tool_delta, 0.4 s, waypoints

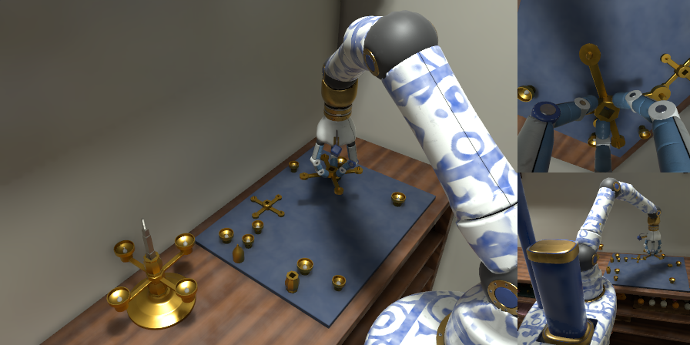R 158 667 900, 1 100 2, -79 0 61, 23, tips 0 -16 146, 19 10 147, -19 10 147. Base. Camera 802, -2 60 80, 100 3 0

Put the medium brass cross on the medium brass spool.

R637544445500501500485t500512494i482491491m519492491 B500500500
